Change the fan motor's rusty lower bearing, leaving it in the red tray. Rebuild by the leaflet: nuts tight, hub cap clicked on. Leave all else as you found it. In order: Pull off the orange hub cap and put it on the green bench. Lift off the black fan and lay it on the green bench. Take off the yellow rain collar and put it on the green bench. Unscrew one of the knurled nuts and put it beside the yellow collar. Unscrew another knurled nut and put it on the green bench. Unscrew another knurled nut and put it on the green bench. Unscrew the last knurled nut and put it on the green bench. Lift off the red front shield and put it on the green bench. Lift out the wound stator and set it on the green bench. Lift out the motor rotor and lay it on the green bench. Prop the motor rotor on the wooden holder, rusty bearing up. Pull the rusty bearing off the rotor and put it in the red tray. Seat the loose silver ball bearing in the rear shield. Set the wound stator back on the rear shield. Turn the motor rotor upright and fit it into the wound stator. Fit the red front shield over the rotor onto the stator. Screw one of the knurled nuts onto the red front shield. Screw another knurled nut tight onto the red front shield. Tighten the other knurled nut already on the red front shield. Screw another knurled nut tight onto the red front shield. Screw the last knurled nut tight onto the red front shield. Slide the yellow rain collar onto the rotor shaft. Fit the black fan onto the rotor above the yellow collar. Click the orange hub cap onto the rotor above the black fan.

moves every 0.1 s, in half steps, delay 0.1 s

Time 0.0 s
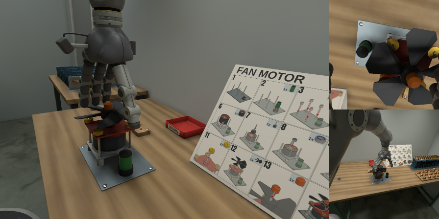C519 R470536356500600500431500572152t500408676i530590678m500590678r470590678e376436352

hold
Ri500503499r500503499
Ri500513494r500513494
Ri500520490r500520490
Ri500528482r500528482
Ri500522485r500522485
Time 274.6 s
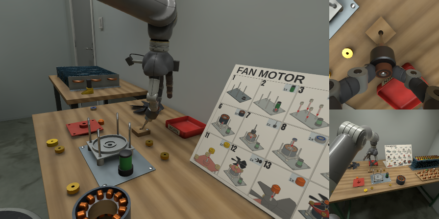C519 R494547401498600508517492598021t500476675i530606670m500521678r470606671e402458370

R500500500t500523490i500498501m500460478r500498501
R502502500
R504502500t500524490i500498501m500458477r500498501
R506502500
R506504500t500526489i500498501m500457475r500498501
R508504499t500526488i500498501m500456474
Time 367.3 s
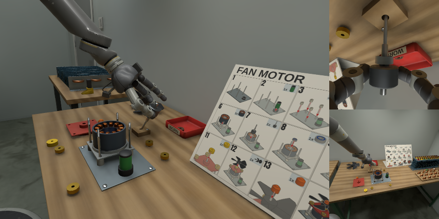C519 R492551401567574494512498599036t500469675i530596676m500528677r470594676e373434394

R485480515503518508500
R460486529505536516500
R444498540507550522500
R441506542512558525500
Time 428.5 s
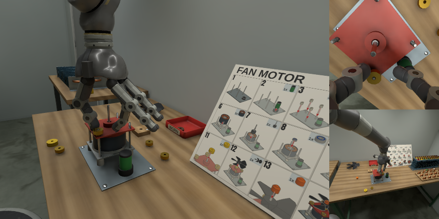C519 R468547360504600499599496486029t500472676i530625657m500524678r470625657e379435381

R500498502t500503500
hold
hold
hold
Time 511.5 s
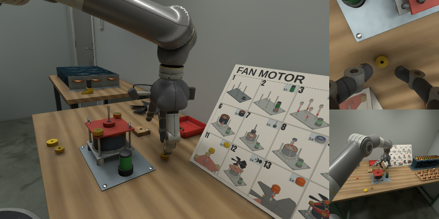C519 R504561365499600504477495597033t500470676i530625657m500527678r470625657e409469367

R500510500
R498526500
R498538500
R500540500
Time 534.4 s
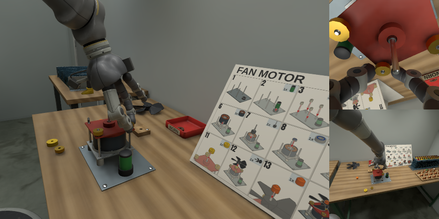C519 R478548366537593503501496600021t500475676i530624657m500520678r470625657e370430369

Rt500502499m500498499
Rt500515495i500497503m500482492r500496503
Rt500527489i500493506m500465481r500493506
Rt500535483i500493506m500454471r500493506
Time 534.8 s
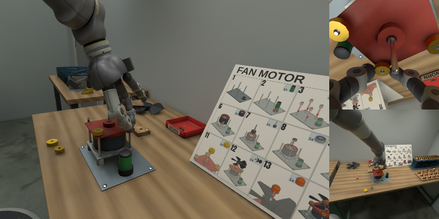C519 R478548366537593503501496600018t500476676i530623658m500517678r470623658e370430369

Ri500492506r500492506
Ri500492506m500454471r500492506
Rt500532484i500492506r500492506
R500498502500502498500i500492505r500492505
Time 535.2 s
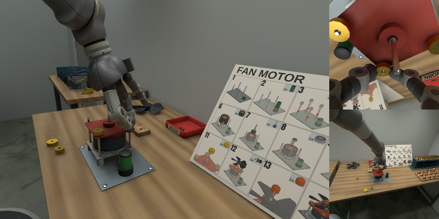C519 R478548366537593503501496600016t500478675i530613666m500517677r470614666e370430368

R500498502500514498500i500492505r500492505
R500498504500528500500i500494504r500492505
R500498504500532500500i500493504r500492505
R500498504500532500500i500495503r500492504
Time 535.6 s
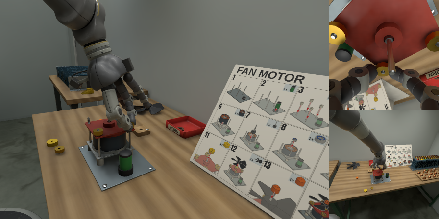C519 R479548366538593497518496598016t500478675i530604672m500517677r470603672e370430373

R500498504500534500500i500498501r500494503
R500498504500532500500i500498501r500496502
R500498504498518500500r500496502
hold
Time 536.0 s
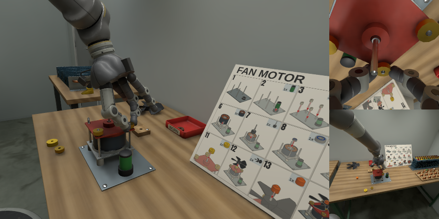C519 R479548366536593490537496593016t500478675i530601674m500517677r470597675e371430379

hold
Rt500525489i500499500m500464480
Rt500509497m500487495r500501500
Rt500499500i500501500m500501500
Rt500498500m500502500
Rt500497500m500503500
Rt500497500m500503500
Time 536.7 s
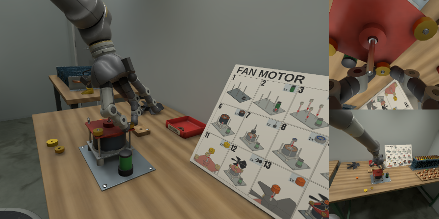C519 R479548366536593489538496592021t500475676i530601674m500519678r470596676e371430380

Rm500503500
Rt500498499
Rt500499499
Rt500500499i500505497m500503500r500507496
Rt500501500i500510493m500503500r500515492
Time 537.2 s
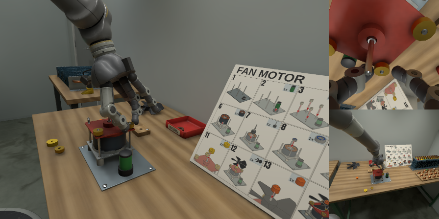C519 R479548366536593489538496592027t500472675i530601674m500522678r470597676e371430380

Rt500501501i500511493m500503500r500521487
Ri500516488r500519487
R500500498500486500500i500514490
R500500498500472500500i500512491r500509493
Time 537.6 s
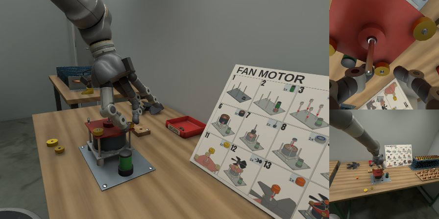C519 R479548366536593490534497594030t500472676i530618663m500525678r470619662e371430378

R498498498502468500500r500505496
R498500498502468500500r500504496
R500500498500468500500i500501499
R500500498500470500500i500502498
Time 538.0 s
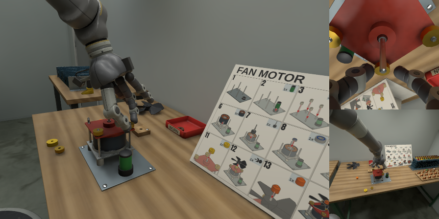C519 R479548366538593500510496599030t500473676i530623659m500525678r470623658e370429371

R500500498502480500500
hold
R500500500500500500500i500503497
hold
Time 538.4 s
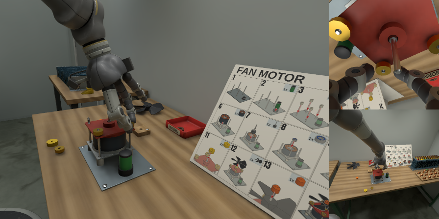C519 R479548366538593504501496600030t500473676i530622659m500525678r470624657e370430368

hold
Rt500504500i500502498m500496500
Rt500505500m500495500
Rt500505500
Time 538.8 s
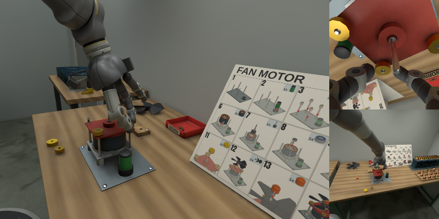C519 R479548366538593503501496600025t500474676i530622660m500523678r470624657e370430368

Rt500499500m500495500
Rm500495500
Rm500495500
Rt500509497i500502498m500492497r500499501
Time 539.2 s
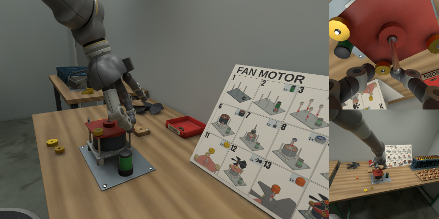C519 R479548366538593503501496600022t500473676i530622660m500518678r470624657e370430368

Rt500520493i500499501m500478490r500494505
Rt500523491i500494505m500474487r500493506
Rt500522492i500492506m500473487r500492506
Rt500524490i500491507m500468483r500492506
Rt500527488i500493505m500464480r500492506
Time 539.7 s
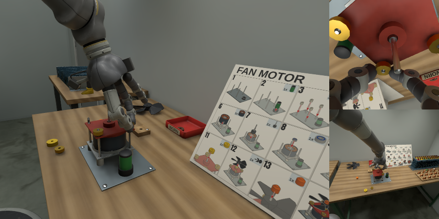C519 R479548366538593503501496600017t500477675i530615665m500517678r470617663e370430368

R498500502500502500500t500529486i500493505m500460476r500492505
R498498504500514500500t500532485i500496502m500456473r500492505
R498498504500526500500t500533484i500497502m500455472r500492505
R498498504500532500500i500498501r500492505
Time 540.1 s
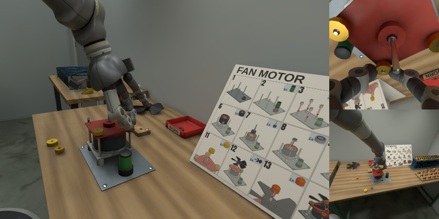C519 R479548366538593501508496600016t500477675i530607671m500517677r470607669e370430371

R498498504500534500500i500495503r500492505
R498498506500534500500i500497502r500492504
R498498506500532500500i500497502
R498498506500520500500
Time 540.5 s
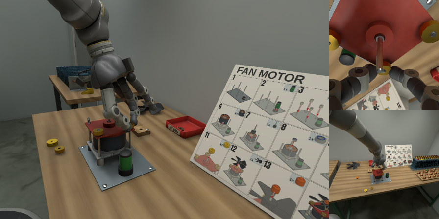C519 R479548366537593490535496593016t500478675i530604673m500517677r470597675e371430378

Rr500497501
Ri500500499
hold
Ri500499500
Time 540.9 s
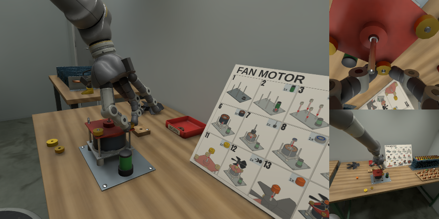C519 R479548366536593489538496592016t500478675i530602673m500517677r470594676e371430379

Ri500495502
R500500500
Ri500494503
hold
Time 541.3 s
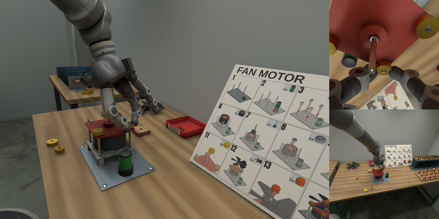C519 R479548365536593489538496592016t500478675i530597675m500517677r470594676e371430379

hold
R500500500
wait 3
Rt500530485i500499500m500457473
Rt500515494m500477490
Rt500499500i500501500m500499500
Rt500498500i500501500m500501500
Rt500497500m500502500
Rt500497500m500503500
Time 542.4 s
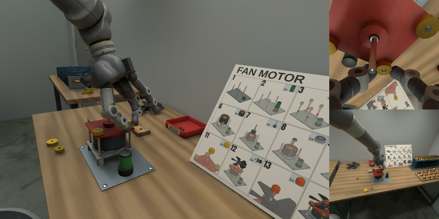C519 R479548365536593489538496592021t500475675i530596676m500520678r470594676e371430379

R500500500t500495500i500509495m500507500r500510495
Rt500495500i500517490m500507500r500517491
Rt500497500i500517490m500505500r500517491
Ri500516489r500516490
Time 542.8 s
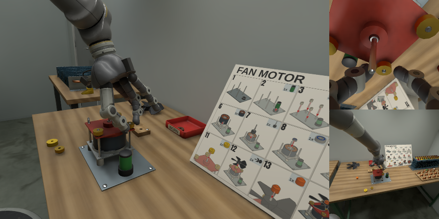C519 R479548365536593489538496592033t500471676i530612667m500527678r470611668e371430379

Ri500513490r500514489
Ri500510492r500511491
Ri500507494r500508494
R500492500503496512500
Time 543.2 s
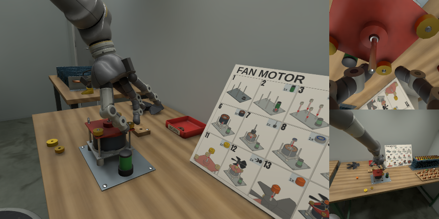C519 R479548365535593490538496593033t500471676i530623658m500527678r470624658e371430379

R502480502510492527500
R506476500514488537500
R506474500515486541500
R504472500515488539500
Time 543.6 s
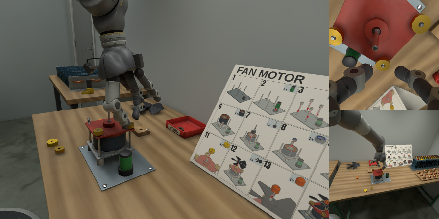C519 R479543366513599499531496595033t500471676i530624657m500527678r470624657e380436374

R494452498510492525500
R478432497505494510500
R446438500502496502500
R418466499500496502500
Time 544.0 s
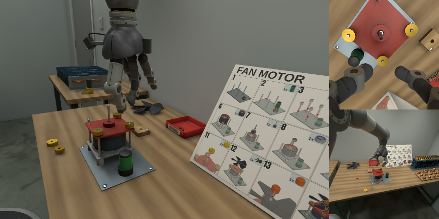C519 R473531366502600505526495596033t500471676i530624657m500527678r470624657e378434372

R408500498500494502500
R406524498500494502500
R408540500500494502500
R414548500500494502500
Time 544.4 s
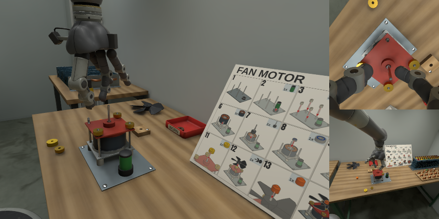C519 R453535366501600505522495597033t500471676i530624657m500527678r470624657e362426372

R418556499498494502500
R424562499500494500500
R432570500500494500500
R440574500500496502500
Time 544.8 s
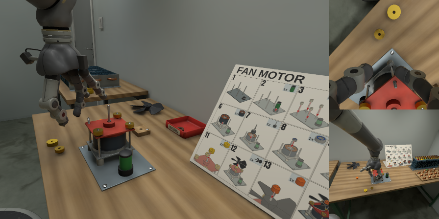C519 R436549365501600504517495598033t500471676i530624657m500527678r470624657e355423372

R458568501500496502500
R476554500
R490530499
R498508500
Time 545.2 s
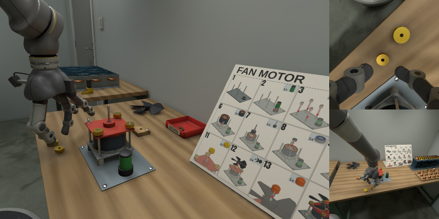C519 R429561365500600504515496599033t500471676i530624657m500527678r470624657e358424371

hold
hold
R500518502
R500536502
R500542502
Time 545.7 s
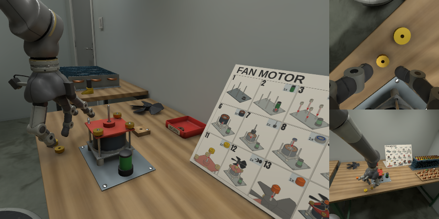C519 R429564366500600504515496599033t500471676i530624657m500527678r470624657e361425371

R500534500
R500520500
hold
hold
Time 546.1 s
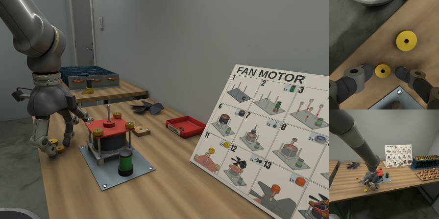C519 R429570366500600504515496599033t500471675i530624657m500527678r470624657e364426371

hold
Rt500504500m500495500
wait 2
Rt500504500m500495500
Rt500504500m500495500
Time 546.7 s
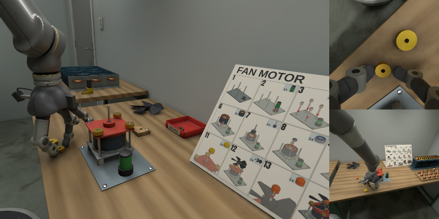C519 R429570366501600504515496599023t500475675i530624657m500521678r470624657e364426371

hold
Rt500501500m500498499
Rt500504499i500496503m500493497r500497503
Rt500507497i500493506m500487495r500493506
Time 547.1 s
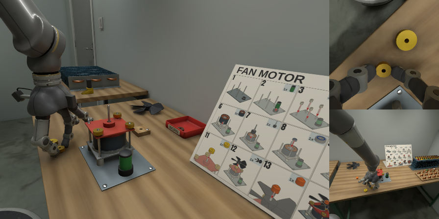C519 R429570366500600504515496599021t500476676i530622658m500519678r470623658e364426371

Rt500509497i500492506m500486495r500493506
Rt500510497i500492506r500492506
Rt500509497i500492506r500492506
Ri500492505r500492506
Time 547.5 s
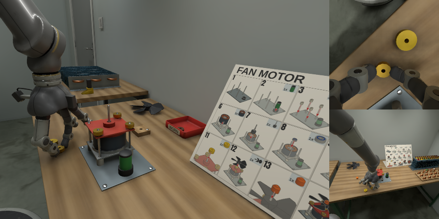C519 R429570366500600504515496599019t500476675i530613666m500519677r470614666e364426371

Ri500492505r500492505
Ri500492505r500492505
Ri500492504r500494504
Ri500493504r500493504
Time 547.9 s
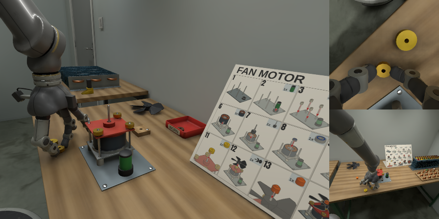C519 R429570366500600504515496599019t500476675i530605671m500519677r470606671e364426371

Ri500493504
Rr500497501
Ri500495503r500497501
hold
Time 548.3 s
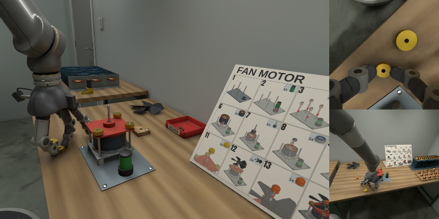C519 R429570366500600504515496599019t500476675i530597675m500519677r470599674e364426371

Ri500497502r500496502
Ri500498501r500496502
R500488500
R502470500
R516446503
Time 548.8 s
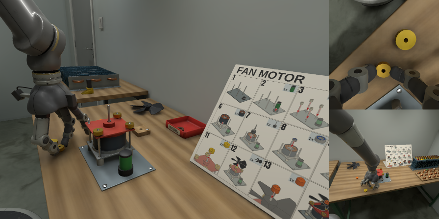C519 R429567366501600504515496599019t500476675i530595676m500519677r470596676e362426371

R530426506
R543420509
R551420511
R559422512500498500500
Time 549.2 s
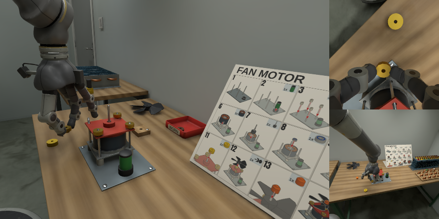C519 R438549368501600504515496599019t500476675i530594676m500519677r470596676e357424372

R561432512
R551462511
R537492508
R520504503
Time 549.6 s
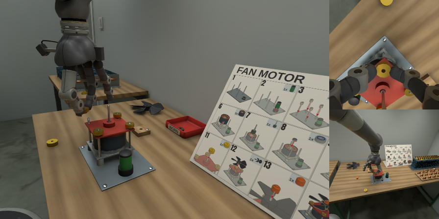C519 R449540370501600504514496599019t500476675i530595676m500519677r470596676e362425373

hold
hold
hold
hold
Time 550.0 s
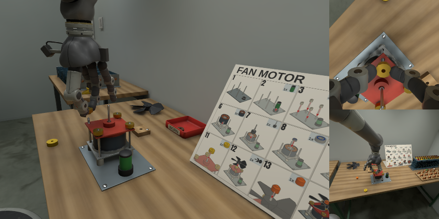C519 R450540370501600504514496599019t500476675i530595676m500519677r470596676e362426373

hold
R500502498
R500506498
R500510500
R500510500
R500510500
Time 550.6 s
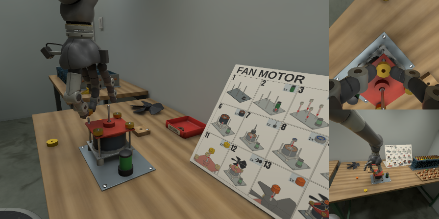C519 R450542370501600504515496599019t500476675i530595676m500519677r470596676e363426373

R500510500
R500510500
R498510500
R498510500
